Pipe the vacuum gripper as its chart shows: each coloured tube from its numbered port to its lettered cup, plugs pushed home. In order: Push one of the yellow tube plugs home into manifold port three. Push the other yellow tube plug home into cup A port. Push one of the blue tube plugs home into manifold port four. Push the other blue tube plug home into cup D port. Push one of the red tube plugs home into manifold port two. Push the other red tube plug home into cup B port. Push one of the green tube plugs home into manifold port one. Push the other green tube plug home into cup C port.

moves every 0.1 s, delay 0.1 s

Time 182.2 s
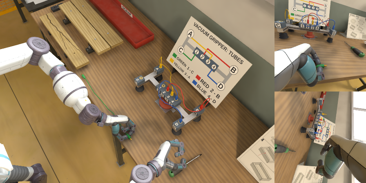C556 R554760339591541503501490600009t524537633i526580636m509554592e467703209 L491810384541576449423499436000t525457632i528429634m509446583e372741474

L505469504514512493500t501490496i501510496e509470511
L508470508517515492500t501492497i502508497m500499498e509467511
L511476512519516492500t501494497i501506497m500499498e508468510
L515477516520516491500t501492496i502508496e507467510
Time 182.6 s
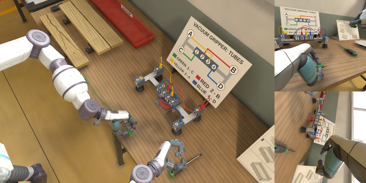C556 R555760339591541503501490600009t524537633i526580636m509554592e467703209 L493799386541581458414518452000t525457633i527429635m509445580e375731478

L515478517520516491500t501490495i501509495m500499499e506467509
L514480517520517491500t501488494i502511494e504469508
L515479517519517491500t502487493i502512493e504470507
L515482518519516491500t502485493i503513493e503472506
